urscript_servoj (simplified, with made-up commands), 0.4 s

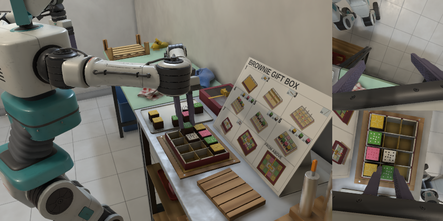R joints 84 65 -91 109 -99 100 162, 392 -380 68, -13 -24 -96, -88 47 0, 32. L joints 104 70 -76 125 -70 108 -120, 330 290 237, 0 0 -100, 0 100 0, 128. Torso joints 336. Base. Camera -307 -999 620, 62 64 -47, 69 -72 -8
right: servoj([1.4702, 1.1280, -1.5874, 1.9021, -1.7278, 1.7534, 2.8339])
right: rq_move(191)
left: servoj([1.8084, 1.2167, -1.3315, 2.1904, -1.2193, 1.8905, -2.1004])
left: rq_move(0)
set_torso([0.336])
set_base([0.000, 0.000, 0.0000])

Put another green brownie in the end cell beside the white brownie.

right: servoj([1.4257, 1.1300, -1.6028, 1.9015, -1.7679, 1.6976, 2.8418])
right: rq_move(178)
